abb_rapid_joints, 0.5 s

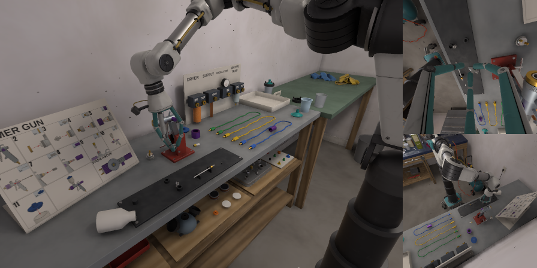R joints 47 117 -80 120 102 -63 137, 172 -600 138, -14 15 -98, -74 -67 0, 22, tips 0 -23 200, 14 8 201, -11 8 201. Torso joints 503. Base. Camera 598 -71 530, -65 -60 -46, -67 74 -2
MoveAbsJ [47.3,116.7,-80.3,119.8,101.9,-63.5,136.8], vmax, fine, tool0;
g_MoveTo 21.7;
Set_thumb [0.0,-22.6,199.5];
Set_index [13.9,7.7,201.0];
Set_middle [-11.0,7.6,200.6];
Set_torso [502.6];
Set_base [0.0,0.0,0.0];

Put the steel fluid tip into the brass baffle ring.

MoveAbsJ [50.2,113.2,-74.7,95.8,117.8,-72.8,153.9], vmax, fine, tool0;
g_MoveTo 6.9;
Set_thumb [0.0,-22.2,199.9];
Set_index [4.1,6.4,198.2];
Set_middle [0.3,5.8,196.8];
Set_base [-0.1,-0.1,0.0];
